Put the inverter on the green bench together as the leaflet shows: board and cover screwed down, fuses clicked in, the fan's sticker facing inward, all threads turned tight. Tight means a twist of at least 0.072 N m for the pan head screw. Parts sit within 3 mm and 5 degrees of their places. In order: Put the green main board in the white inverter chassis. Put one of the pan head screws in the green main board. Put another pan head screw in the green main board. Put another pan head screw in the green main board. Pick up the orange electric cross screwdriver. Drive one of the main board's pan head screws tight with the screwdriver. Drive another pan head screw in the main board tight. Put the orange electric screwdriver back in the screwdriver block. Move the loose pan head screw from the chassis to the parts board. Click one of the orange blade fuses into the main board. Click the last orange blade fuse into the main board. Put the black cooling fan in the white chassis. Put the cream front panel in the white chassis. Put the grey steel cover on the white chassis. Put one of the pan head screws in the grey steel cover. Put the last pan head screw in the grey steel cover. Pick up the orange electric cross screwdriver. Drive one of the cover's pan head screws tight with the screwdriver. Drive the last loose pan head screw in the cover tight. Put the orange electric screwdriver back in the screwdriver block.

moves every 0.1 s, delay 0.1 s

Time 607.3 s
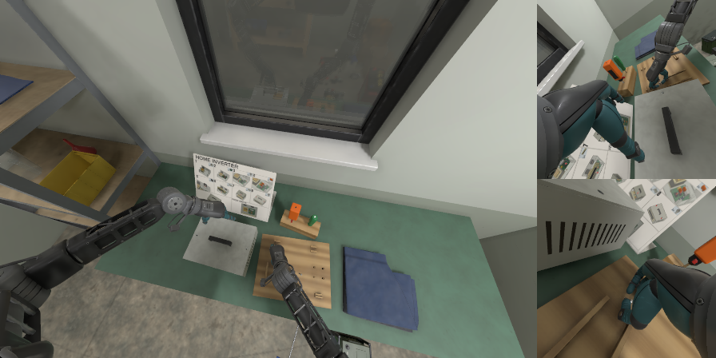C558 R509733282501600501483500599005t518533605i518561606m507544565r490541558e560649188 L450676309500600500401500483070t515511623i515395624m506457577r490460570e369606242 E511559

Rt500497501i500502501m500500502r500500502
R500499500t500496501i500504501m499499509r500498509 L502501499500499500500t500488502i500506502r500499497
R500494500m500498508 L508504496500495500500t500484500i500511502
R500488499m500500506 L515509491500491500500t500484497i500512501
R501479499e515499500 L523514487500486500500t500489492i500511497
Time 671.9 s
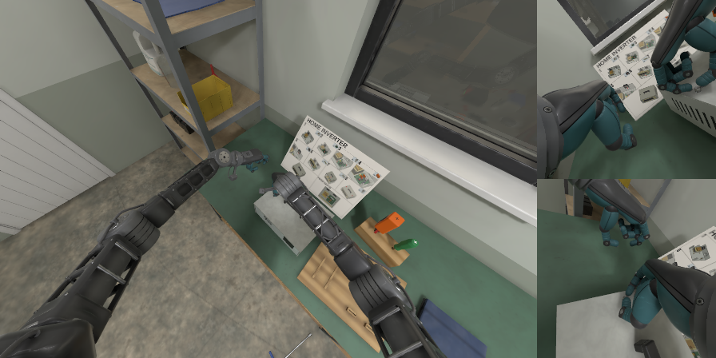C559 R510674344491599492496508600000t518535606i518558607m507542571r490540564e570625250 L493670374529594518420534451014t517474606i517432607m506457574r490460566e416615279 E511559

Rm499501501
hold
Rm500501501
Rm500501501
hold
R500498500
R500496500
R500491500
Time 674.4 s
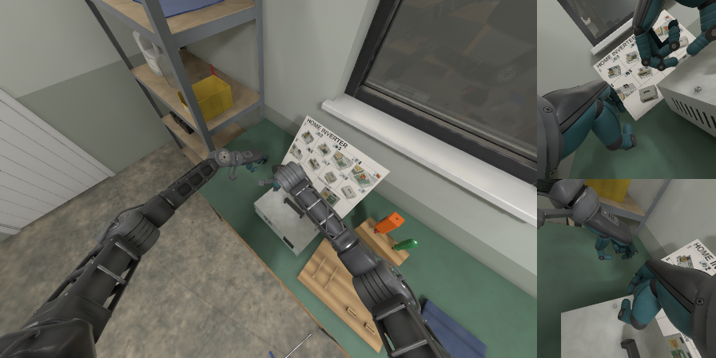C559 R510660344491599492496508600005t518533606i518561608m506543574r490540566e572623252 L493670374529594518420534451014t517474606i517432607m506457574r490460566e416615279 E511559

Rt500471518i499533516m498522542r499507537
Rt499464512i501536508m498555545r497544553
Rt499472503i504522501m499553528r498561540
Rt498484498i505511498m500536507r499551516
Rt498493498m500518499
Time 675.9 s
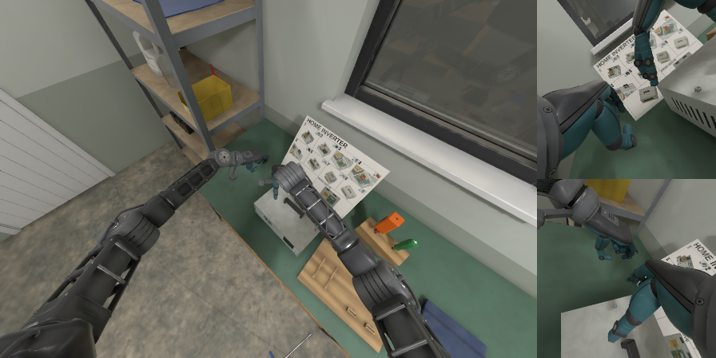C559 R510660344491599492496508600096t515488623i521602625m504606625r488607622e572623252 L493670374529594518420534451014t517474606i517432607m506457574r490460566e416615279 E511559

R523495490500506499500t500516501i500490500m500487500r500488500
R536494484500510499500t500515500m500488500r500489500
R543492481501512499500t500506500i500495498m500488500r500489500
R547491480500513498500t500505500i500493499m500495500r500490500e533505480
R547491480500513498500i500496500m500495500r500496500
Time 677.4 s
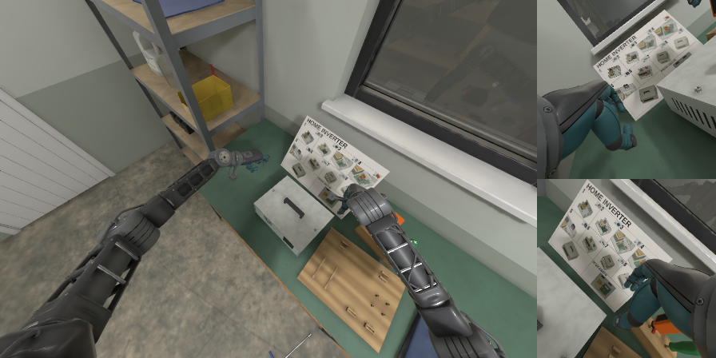C559 R575648317496600499554503584062t515508624i521585625m504586625r488586622e610625222 L493670374529594518420534451014t517474606i517432607m506457574r490460566e416615279 E511559

R547491480499512498500
R547491480500513498500
R546491480500513498500
R545492480500512498500e518485478
R538492484500510498500
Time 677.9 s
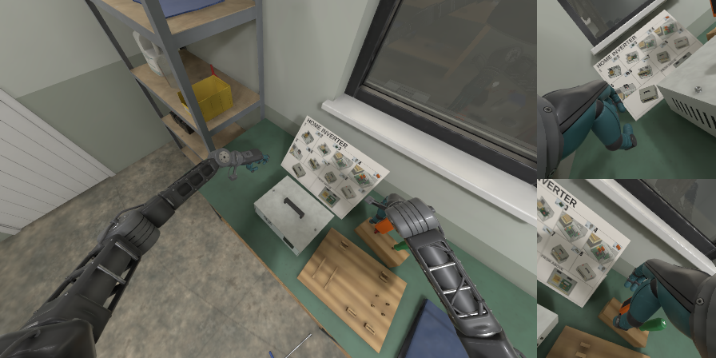C558 R597647306498600500571501570062t515508624i521585625m504586625r488586622e618623207 L492673373529594518419534452014t517474606i517432607m506457574r490460566e415618279 E511559

R529494488500508499500
R515497493500505499500
hold
hold
hold
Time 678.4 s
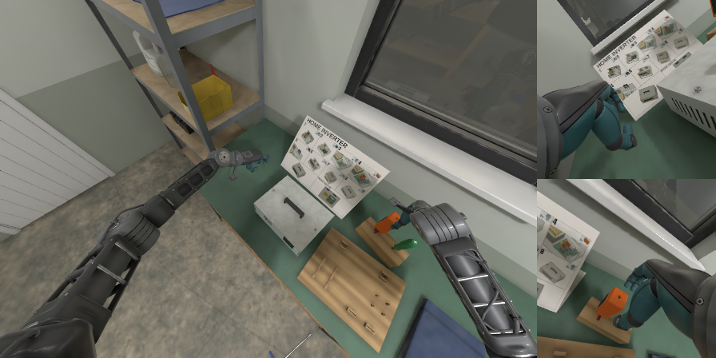C559 R613640301500600501580500560062t515508624i521585625m504586625r488586622e625615203 L493670374529594518420534451014t517474606i517432607m506457574r490460566e416615279 E511559

hold
R503507507
R506514513
R504521512
R502525506
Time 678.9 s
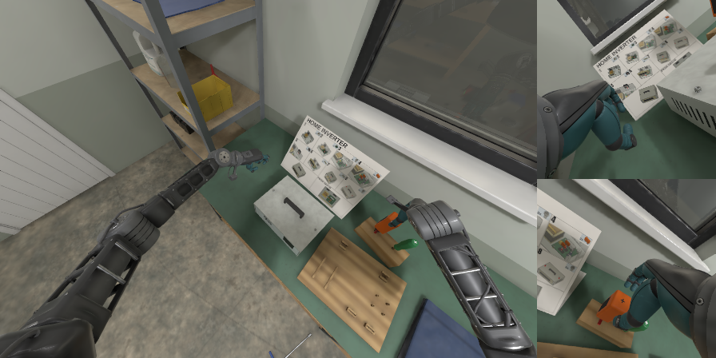C559 R615644304500600500580500560062t515508624i521585625m504586625r488586622e624616204 L493670374529594518420534451014t517474606i517432607m506457574r490460566e416615279 E511559

R500528501
R500528499
R500523500
R500518500
R500509500
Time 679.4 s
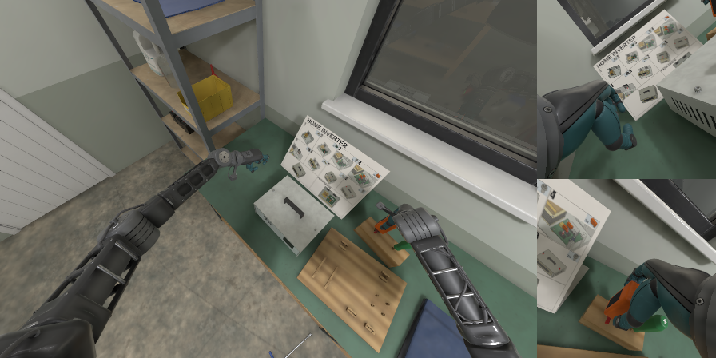C559 R615658305500600500580500560062t515508624i521585625m504586625r488586622e621620203 L493670374529594518420534451014t517474606i517432607m506457574r490460566e416615279 E511559

hold
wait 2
Rt500506500i500495500m500495500r500495500
hold
Ri500495500m500495500r500495500
Rt500504500i500495500m500495500r500495500
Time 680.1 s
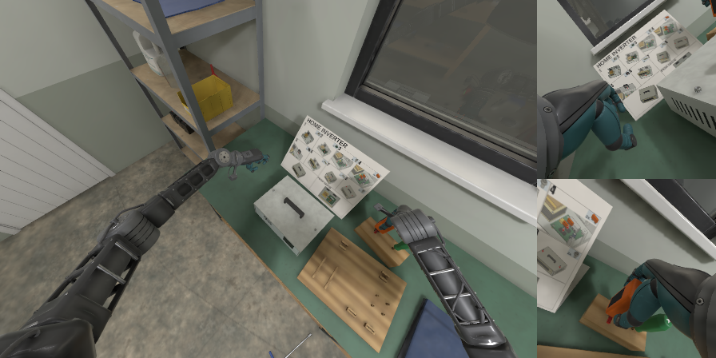C559 R615659305500600501580499560055t515512624i521581625m504582625r488583622e621621202 L493670374529594518420534451014t517474606i517432607m506457574r490460566e416615279 E511559

Rt500504500i500495500m500495500r500495500
Rt500504500i500495500m500495500r500495500
Rt500504500i500495500m500495500r500495500
Rt500504500i500495500m500495500r500495500
Rt500504500i501500500m500495500r500494500
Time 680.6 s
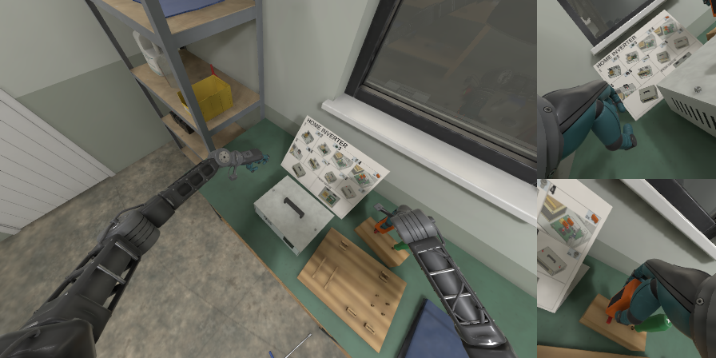C559 R615659305500600501580499560042t515518624i521575625m504575625r488575622e621621202 L493670374529594518420534451014t517474606i517432607m506457574r490460566e416615279 E511559

Rt500506499i500496499m500498499r500495500
Rt501522495i500487497m500494498r500496499
Rt503536488i499479494m500490496r500494498
Rt502531490i499482495m500491497
Rt502529492m500490498r500495499
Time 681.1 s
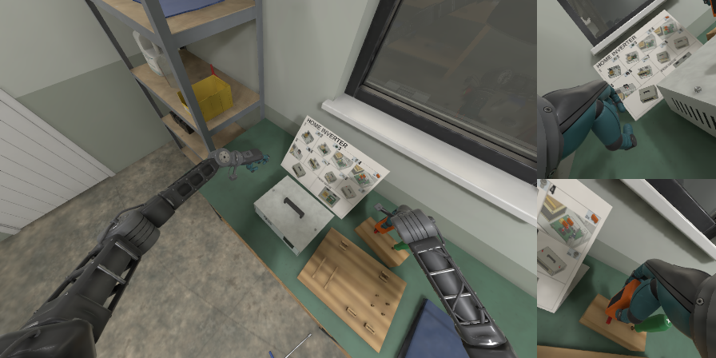C559 R615659305500600500580499560037t516521624i521572625m504573625r487571622e621621202 L493670374529594518420534451014t517474606i517432607m506457574r490460566e416615279 E511559

Rt502529491i500482495
Ri500481495
Rt502531490m501490497
R500493500t501532490i499480495r501495499
R500480500t501533489e506493504
R500468501t502535487i499478494m500489496
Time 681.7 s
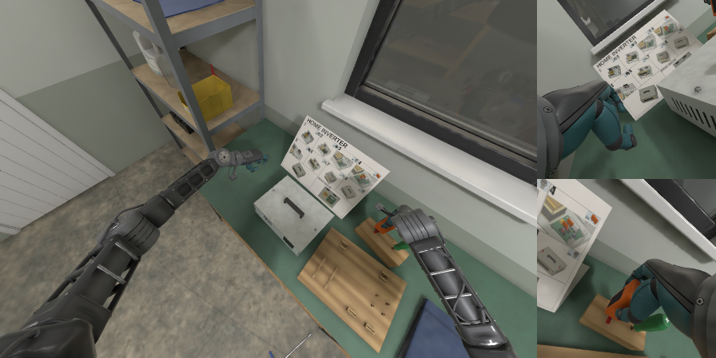C559 R615658305500600500580500560036t516521624i521572625m504572625r487570622e621621202 L493670374529594518420534451014t517474606i517432607m506457574r490460566e416615279 E511559

R501462501t502539485i499476493m500488496r501494498
R500464501t502540484i499476492m500487496
R500465500
R500473500
R501486500
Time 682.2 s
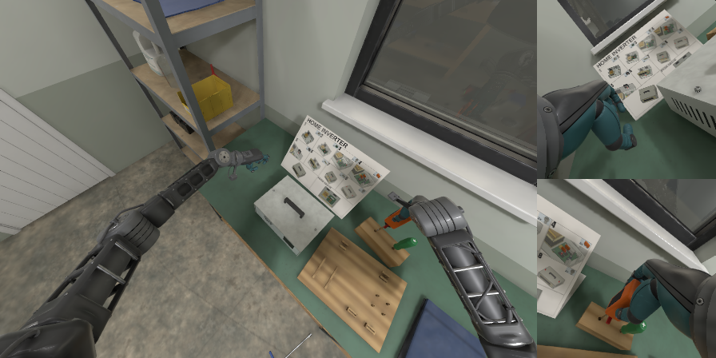C559 R615639305500600501580499560036t516521624i520572625m504572625r487570621e624616206 L493670374529594518420534451014t517474606i517432607m506457574r490460566e416615279 E511559

hold
hold
hold
hold
R498490502500498500500
R493481503500496500500
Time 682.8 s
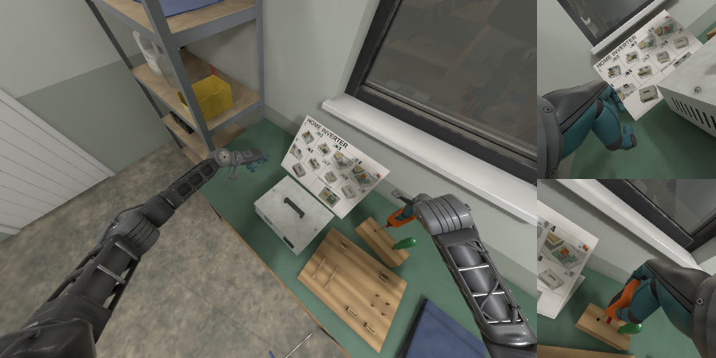C559 R615638305500600501580499560036t516521624i520572625m504572625r487570621e624615207 L493670374529594518420534451014t517474606i517432607m506457574r490460566e416615279 E511559

R477482509500494501500
R461490515500492501500
R452494518500491500500
R451494519500491500500e483505531
R451493519500491500500
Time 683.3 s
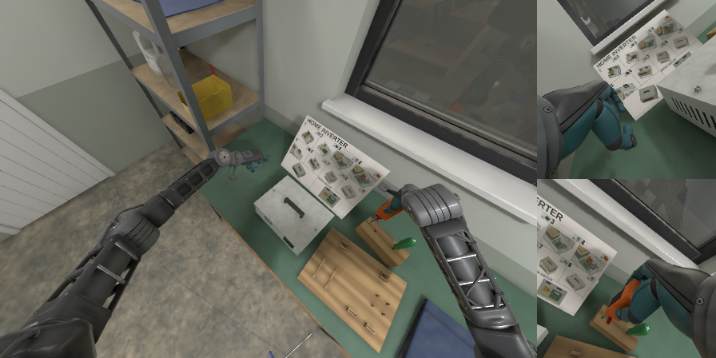C559 R600631310500600501573500569036t516521624i520572625m504572625r487570621e620617216 L493670374529594518420534451014t517474606i517432607m506457574r490460566e416615279 E511559

R452494518500491501500t501540484r501495499
R451494518500491501500
R451494518500491501500
R452494519500491500500
R452494518500492500500
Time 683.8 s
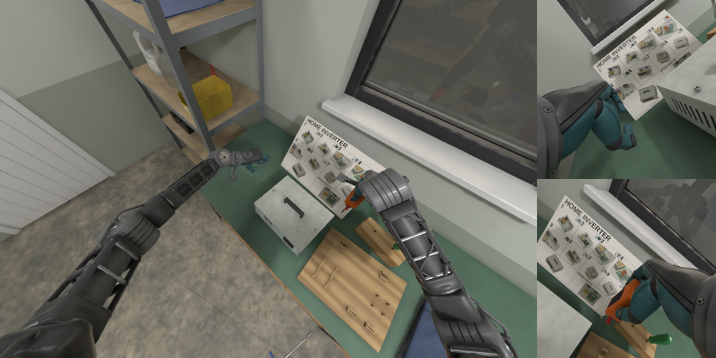C559 R574629320499600500560501580036t516521624i520572625m504572625r487570622e608620233 L493670374529594518420534451014t517474606i517432607m506457574r490460566e416615279 E511559

R452494518500492501500e475496528
R452493518501491501500
R452493519501491500500
R451494518500491500500
R451494518500491501500
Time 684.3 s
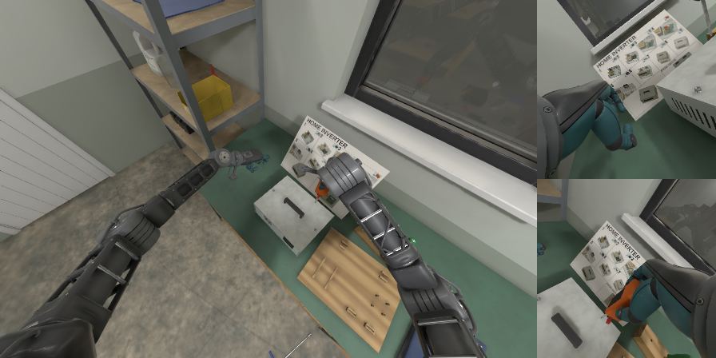C559 R548626329499600500547500588036t516521624i520572625m504572625r487570622e593619247 L493670374529594518420534451014t517474606i517432607m506457574r490460566e416615279 E511559

R452494518500491501500t500540484e475485524
R452493518501491500500e484474527
R452493519501492500500e487466528
R452494519500492501500e482468525
R455495517500492501500e474478519
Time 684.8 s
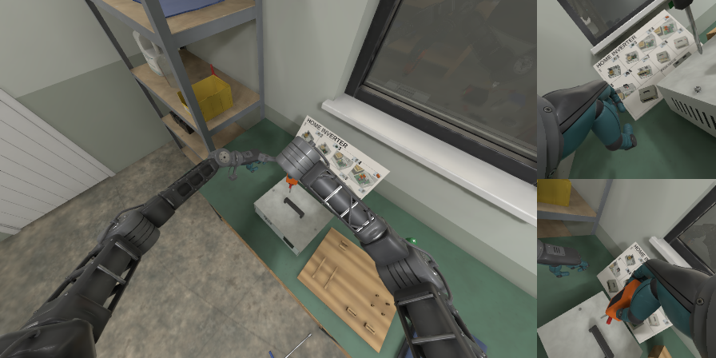C559 R522623339499600500532500595036t514521624i520572625m504572625r487571622e581608261 L493670374529594518420534451014t517474606i517432607m506457574r490460566e416615279 E511559

R469500511500494501500e480492509
R485506505e490500502
R497508501
R500507500
hold
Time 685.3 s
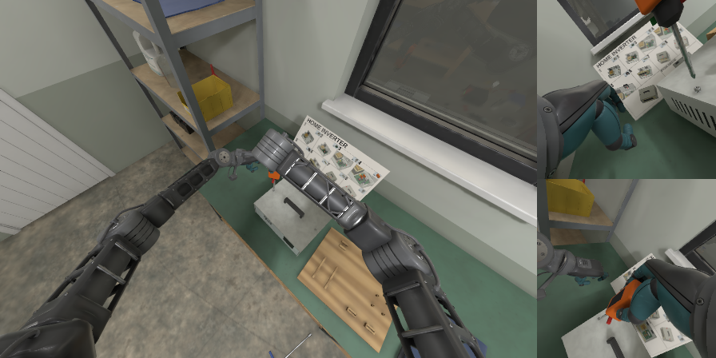C559 R508625344498600499524501597036t514521624i520572625m504572625r487571622e573603266 L493670374529594518420534451014t517474606i517432607m506457574r490460566e416615279 E511559

hold
hold
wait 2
R500500501
R500503501
R499504501
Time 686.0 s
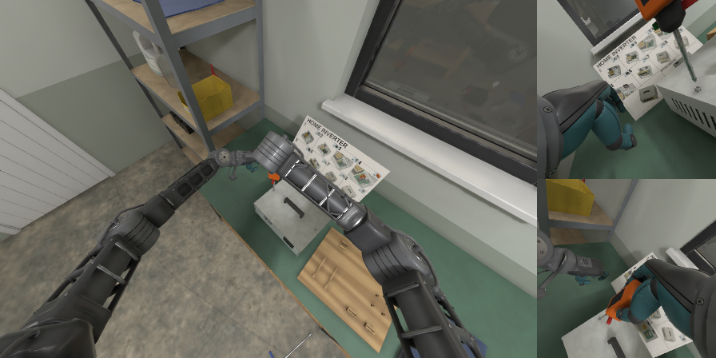C559 R508626344498600499524501597036t514521624i520572625m504572625r487571622e573604266 L493670374529594518420534451014t517474606i517432607m506457574r490460566e416615279 E511559

R499504501
R500502501
R500502500
R500501500
R500501500
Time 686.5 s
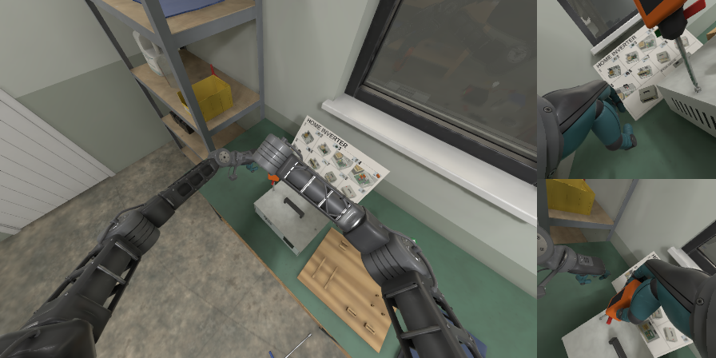C559 R508628344498600499524501597036t514521624i520572625m504572625r487571622e572604265 L493670374529594518420534451014t517474606i517432607m506457574r490460566e416615279 E511559

R500501500
R500501500
R500501500
R500501500t503540484m501487495
R501501500
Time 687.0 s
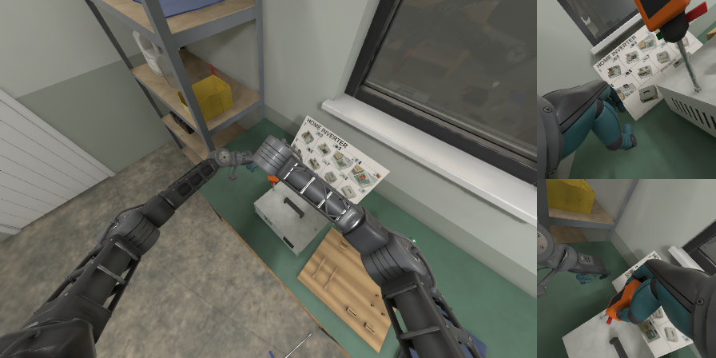C559 R508629344498600500524501597036t514521624i520572625m504572625r487571622e573605265 L493670374529594518420534451014t517474606i517432607m506457574r490460566e416615279 E511559

R500501500
R500502500
R500499500
hold
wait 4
R500500500
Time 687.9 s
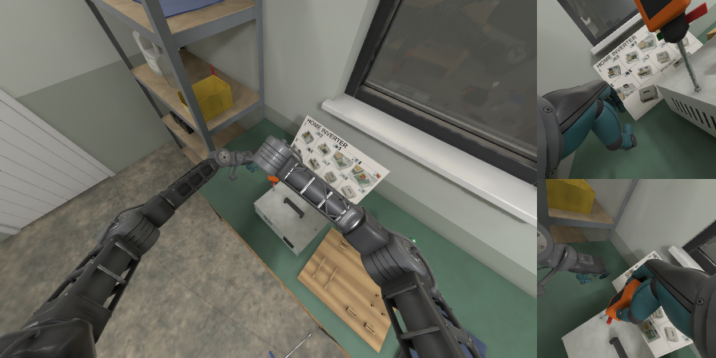C559 R508629344498600500524501597036t515521624i520572625m504572625r487571622e573605265 L493670374529594518420534451014t517474606i517432607m506457574r490460566e416615279 E511559

R500502500
R500504500
R500505500
hold
hold
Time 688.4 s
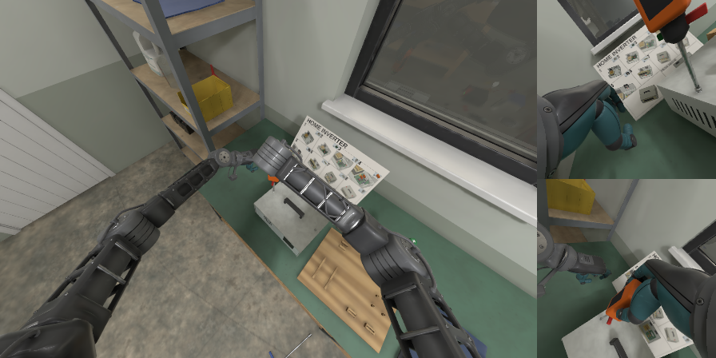C558 R507633343498600500525501597036t515521624i520572625m504572625r487571622e571608263 L492673373529594518419534452014t517474606i517432607m506457574r490460566e415618279 E511559

R501506499
hold
hold
hold
hold
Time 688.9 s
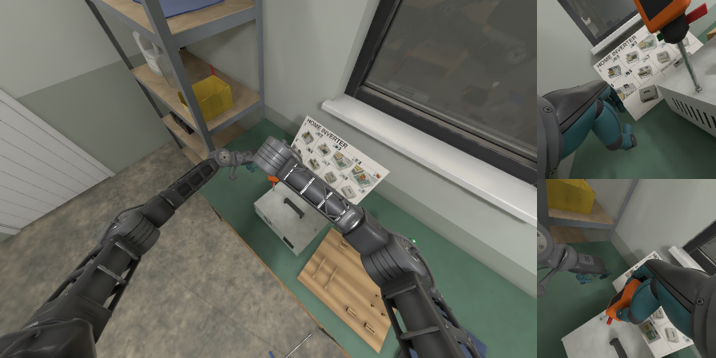C558 R507633343497600500525501597036t515521624i520572625m504572625r487571622e571608263 L492673373529594518419534452014t517474606i517432607m506457574r490460566e415618279 E511559

hold
hold
hold
hold
R500506499
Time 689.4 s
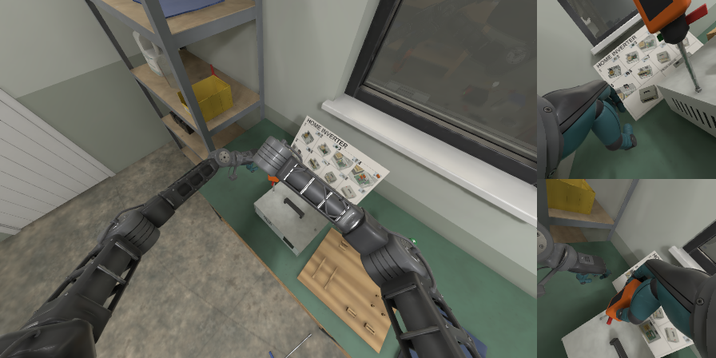C558 R507633343498600500525501597036t515521624i520572625m504572625r487571622e571608263 L492673373529594518419534452014t517474606i517432607m506457574r490460566e415618279 E511559

hold
hold
hold
hold
hold
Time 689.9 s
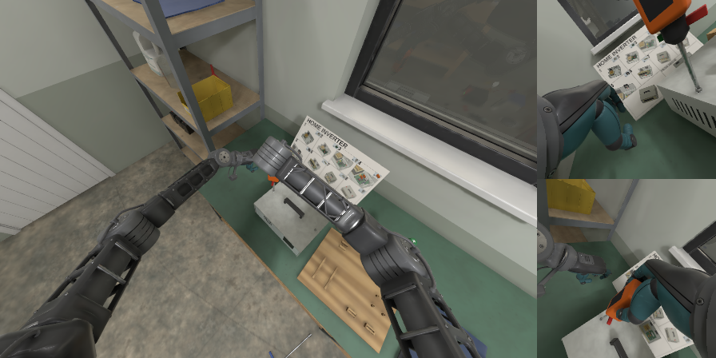C558 R507633343498600500525501597036t515521624i520572625m504572625r487571622e571608263 L492673373529594518419534452014t517474606i517432607m506457574r490460566e415618279 E511559

hold
hold
R501506499
hold
hold
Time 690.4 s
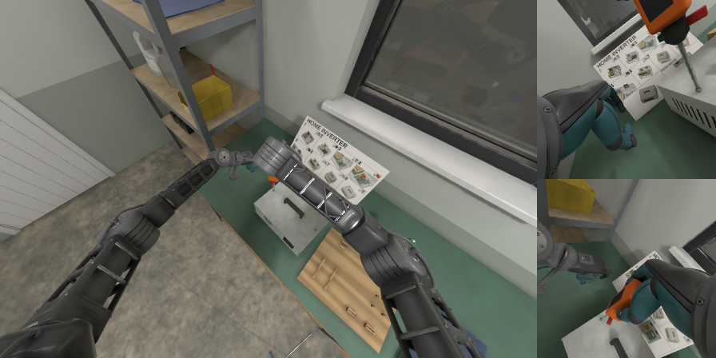C558 R507633343498600500525501597036t515521624i520572625m504572625r487571622e571608263 L492673373529594518419534452014t517474606i517432607m506457574r490460566e415618279 E511559

hold
hold
hold
Rt504540484i500476493
hold
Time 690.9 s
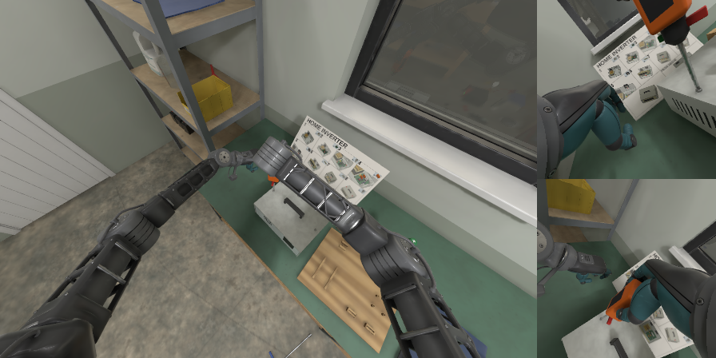C558 R507633343498600500525501597036t515521624i520572625m504572625r487571622e571608263 L492673373529594518419534452014t517474606i517432607m506457574r490460566e415618279 E511559

hold
hold
hold
R500506499
hold
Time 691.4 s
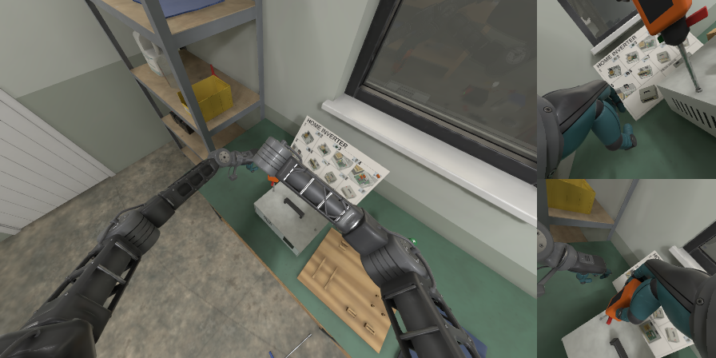C558 R507633343498600500525501597036t516521624i521572625m504572625r488571622e571609263 L492673373529594518419534452014t517474606i517432607m506457574r490460566e415618279 E511559

hold
hold
hold
hold
hold
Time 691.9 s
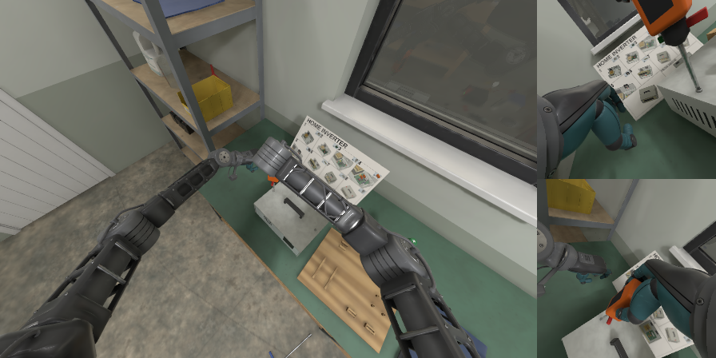C558 R507633343498600500525501597036t516521624i521572625m504572625r488571622e571609263 L492673373529594518419534452014t517474606i517432607m506457574r490460566e415618279 E511559

hold
hold
hold
hold
hold
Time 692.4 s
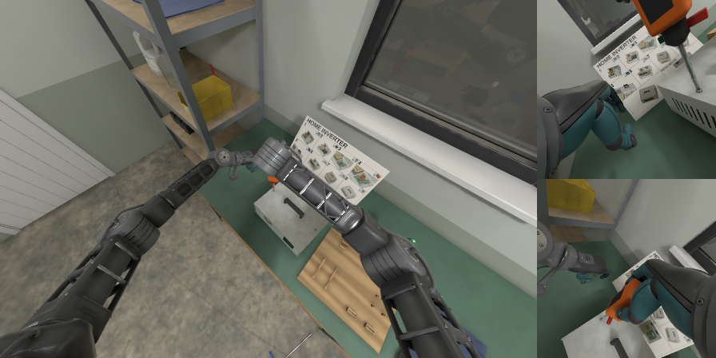C558 R507634343498600500525501597036t516521624i521572625m504572625r488571622e571609263 L492673373529594518419534452014t517474606i517432607m506457574r490460566e415618279 E511559

R501505499
hold
R501506499
hold
hold
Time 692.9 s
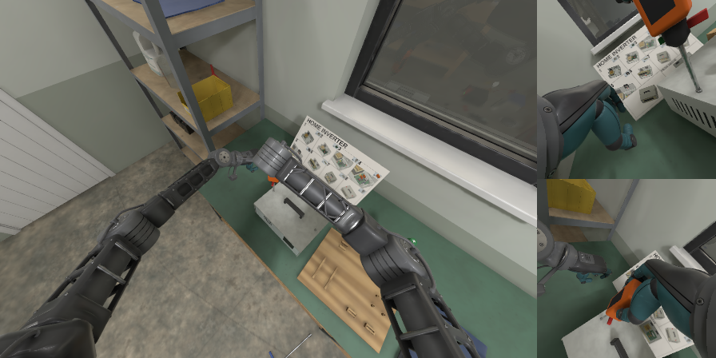C558 R507634343498600500525501597036t514521624i521571625m504572625r488571622e571609263 L492673373529594518419534452014t517474606i517432607m506457574r490460566e415618279 E511559

hold
hold
hold
R502506499t512541484i499480493
Rt517542484i499482494
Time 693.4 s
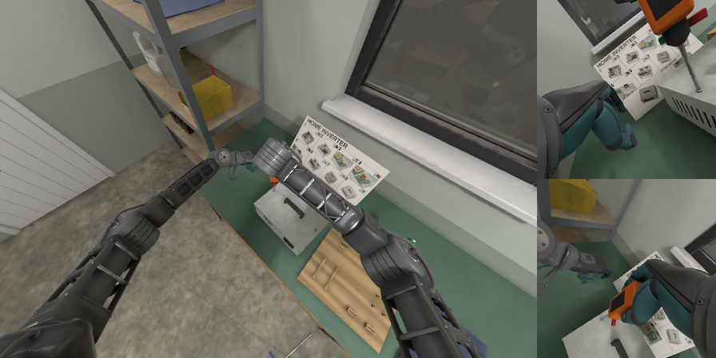C558 R506634343497600500523501597035t503521623i522567625m505573625r488575622e571609263 L492673373529594518419534452014t517474606i517432607m506457574r490460566e415618279 E511559

Rt522542484i498485495m498485495
Rt526542484m497484495
R503505499
Rt528543483i498485495
R503505499499501499500
R503504498499496499500
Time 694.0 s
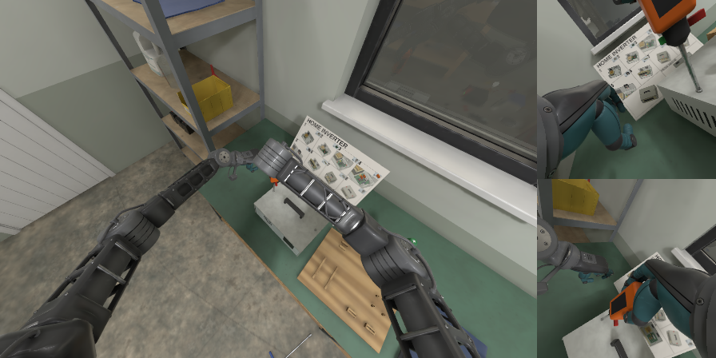C558 R506634343498600500522500598035t501521622i522567624m506574625r487573622e571609263 L492673373529594518419534452014t517474606i517432607m506457574r490460566e415618279 E511559

R502503498500490500500
R501503498500487500500t527543483i498483495r500492498
R501503498500486500500
R500503499499486500500i497480494r501493498
R500503498499485500500
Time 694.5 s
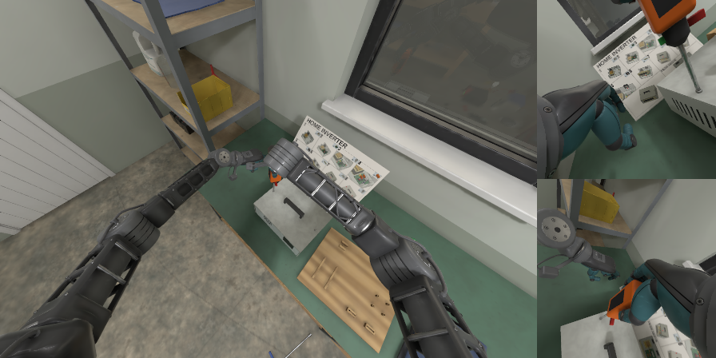C559 R508631343498600500496500600036t511521624i522570625m504574625r486570622e578606263 L493670374529594518420534451014t517474606i517432607m506457574r490460566e416615279 E511559

R500503498500485500500
R500503498500487500500t516542482i499477492
R500502499500493500500
R500502499t511540483i499474492
hold
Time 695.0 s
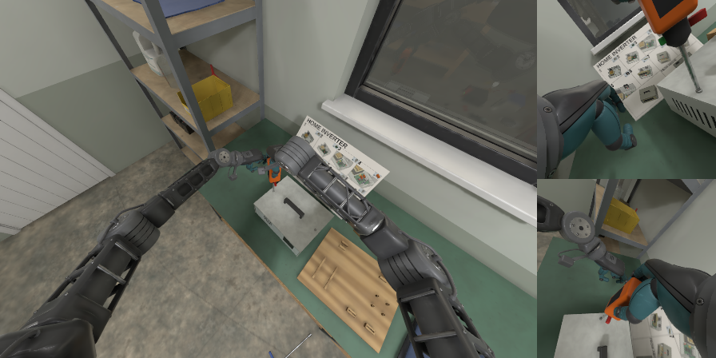C558 R507634342498600499474500597036t521522624i521573625m504573625r486566621e580609260 L492673373529594518419534452014t517474606i517432607m506457574r490460566e415618279 E511559

Rt508540483
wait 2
Rt507540483
R500502499500501500500
R501501499500498500500
R501501500499496499500t506540484
R501500500
R500500500500500500500t503539484m500487496r502498500
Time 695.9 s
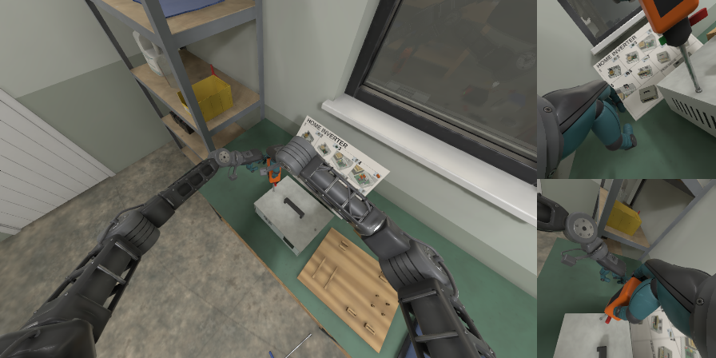C558 R507634342498600499470500595035t521522624i521573626m503572625r486566621e581609260 L492673373529594518419534452014t517474606i517432607m506457574r490460566e415618279 E511559

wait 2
Rt502539484r501496499
hold
R501500499499500500500
R501500499499497500500t501539484i499474491
R501499500500495500500
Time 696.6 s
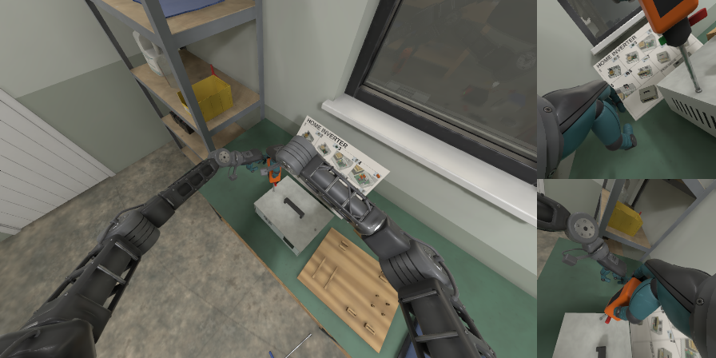C558 R507634342498600499469500595035t520522624i521573626m503572625r487566621e581609260 L492673373529594518419534452014t517474606i517432607m506457574r490460566e415618279 E511559

R500497500
R500496500t499539484i500474492
R499494500
R499493500
R500493500t498539484r502497499
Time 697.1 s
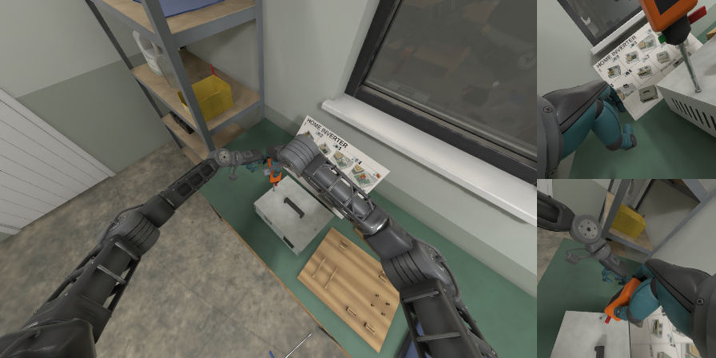C559 R508630343498600499464500593035t520522624i519573625m503572625r486566621e584606262 L493670374529594518420534451014t517474606i517432607m506457574r490460566e416615279 E511559

R500493500
R500493501t497539484m502487496
R500494501
hold
hold
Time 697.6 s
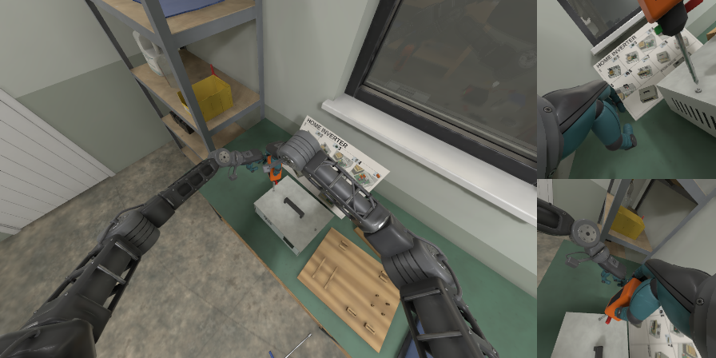C559 R508627343498600499464500593036t518522624i520572625m504572625r486568622e583604262 L493670374529594518420534451014t517474606i517432607m506457574r490460566e416615279 E511559

R501498499e503496501
R506490494500501500500t499539485m500486495r502494498
R513482488500503500500
R520477480500506500500
R527477474500508500500
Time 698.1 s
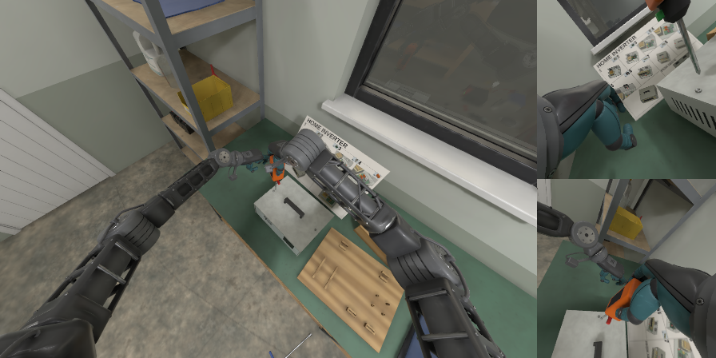C559 R511623340498600499466500594036t516521624i520572625m503572625r486568622e587603262 L493670374529594518420534451014t517474606i517432607m506457574r490460566e416615279 E511559

R532485468500508500500
R534496464499507500500
R535503461499507499500
R536504461500508499500
R536504461500508500500
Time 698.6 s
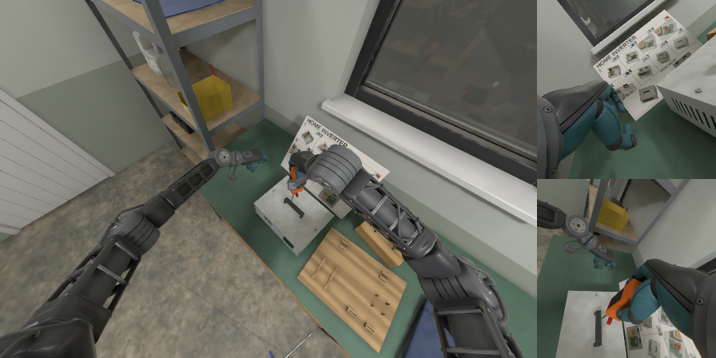C559 R527618323498600500479500598036t515521624i520571625m503572625r486568622e603606251 L493670374529594518420534451014t517474606i517432607m506457574r490460566e416615279 E511559

R536505461499508500500t500540484i500476492e534501464
R535506462499508500500e533497463
R533506465499508500500
R523512475499506500500
R511517488500504500500
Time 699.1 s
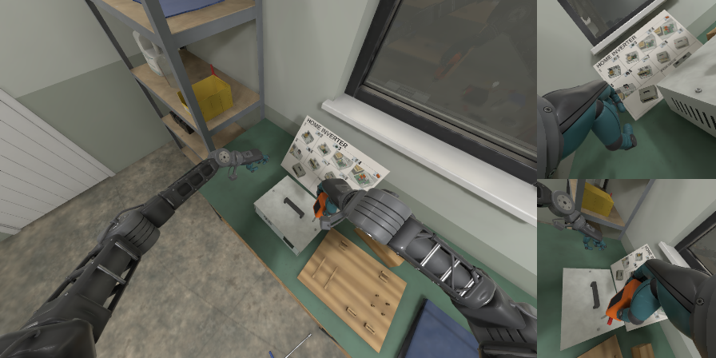C559 R546621303497600500494500600036t513521624i520571625m503572625r486569622e620606232 L493670374529594518420534451014t517474606i517432607m506457574r490460566e416615279 E511559

R503514497500503499500
hold
hold
hold
hold
